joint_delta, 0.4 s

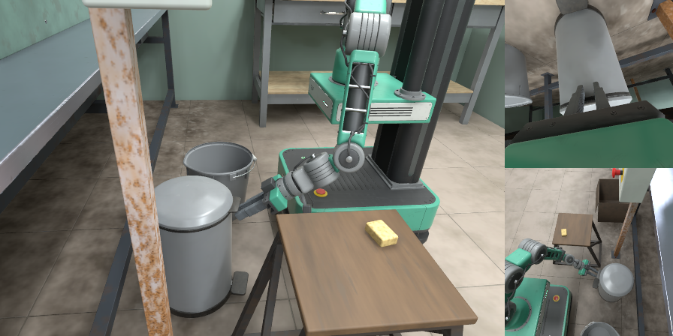R joints -70 57 44 63 52 4 -107, 458 319 330, 78 -17 -61, 21 98 0, 22. Torso joints 199. Camera 531 1130 945, -11 -86 -50, -99 11 3

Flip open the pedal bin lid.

R509408508567501504481500
